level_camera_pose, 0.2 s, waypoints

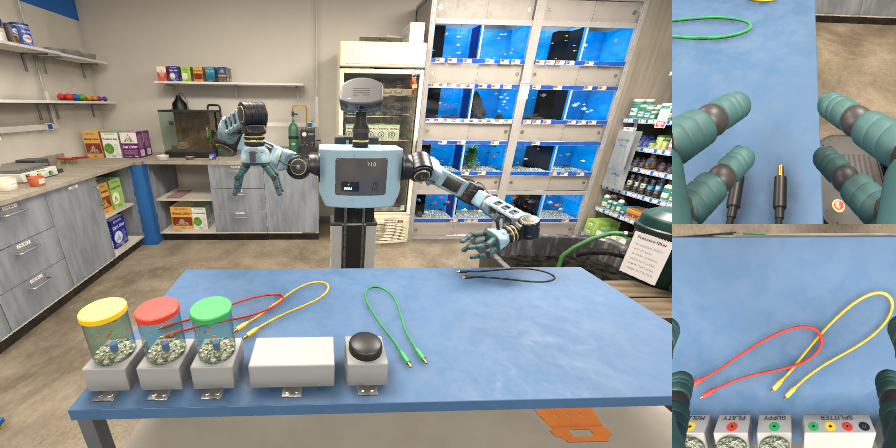R -236 246 938, 0 100 0, 100 0 4, 112, tips 19 -66 131, 19 66 131, -19 66 131, -19 -66 131. L 466 457 983, -94 32 -12, -12 1 99, 36, tips 19 26 131, 19 -26 131, -19 -26 131, -19 26 131. Base. Camera 1411, 0 35 94, 100 -1 0
R441561484500600500600500504112t500500500i500500500m500500500r500500500 L617614496406532488488501599036t500500500i500500500m500500500r500500500 B500500500

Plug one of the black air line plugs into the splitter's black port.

L616617495406532488488501599016t500490499i500514498m500514498r500485497
